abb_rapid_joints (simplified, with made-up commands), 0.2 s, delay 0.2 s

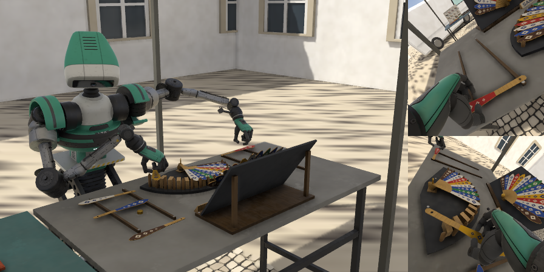R joints 55 18 -48 115 54 -86 13, 412 80 93, -12 8 -99, 51 86 1, 8, tips 18 29 107, 18 62 109, 7 43 69, -9 41 61, -21 40 55. L joints 85 115 -99 65 145 -59 -67, 241 724 37, 1 -13 -99, -100 1 -1, 17, tips 17 -25 107, 17 -69 108, 6 -44 74, -10 -41 66, -22 -39 60. Torso joints 205. Base. Camera 1880 -886 757, -74 61 -28, 64 77 -1
T_ROB_R: MoveAbsJ [54.9,17.5,-48.5,115.1,54.2,-86.1,13.5], v10, fine, tool0;
T_ROB_R: g_MoveTo 8.5;
T_ROB_R: Set_thumb [18.0,29.2,107.0];
T_ROB_R: Set_index [18.2,62.2,108.9];
T_ROB_R: Set_middle [6.5,43.1,69.0];
T_ROB_R: Set_ring [-9.5,40.8,60.7];
T_ROB_R: Set_little [-21.5,40.1,54.9];
T_ROB_L: MoveAbsJ [85.5,114.8,-99.3,65.4,145.2,-59.4,-67.3], v10, fine, tool0;
T_ROB_L: g_MoveTo 16.8;
T_ROB_L: Set_thumb [17.4,-24.7,106.7];
T_ROB_L: Set_index [17.4,-69.5,107.9];
T_ROB_L: Set_middle [6.5,-43.6,74.1];
T_ROB_L: Set_ring [-10.1,-40.6,66.1];
T_ROB_L: Set_little [-21.7,-39.5,59.8];
Set_torso [205.2];
Set_base [0.0,0.0,0.0];

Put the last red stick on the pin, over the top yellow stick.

T_ROB_R: MoveAbsJ [62.5,1.8,-59.8,101.1,47.7,-81.0,20.6], v400, fine, tool0;
T_ROB_R: g_MoveTo 4.4;
T_ROB_R: Set_thumb [17.6,31.2,106.3];
T_ROB_R: Set_index [18.8,57.9,107.2];
T_ROB_R: Set_middle [6.5,43.2,69.6];
T_ROB_R: Set_ring [-9.5,40.9,60.6];
T_ROB_R: Set_little [-21.2,40.0,54.8];
T_ROB_L: MoveAbsJ [85.5,114.9,-99.2,65.3,145.2,-59.6,-67.3], v10, fine, tool0;
T_ROB_L: g_MoveTo 17.3;
T_ROB_L: Set_middle [6.5,-43.7,73.7];
T_ROB_L: Set_ring [-10.2,-40.7,65.4];
T_ROB_L: Set_little [-21.5,-39.5,60.0];
Set_torso [204.3];
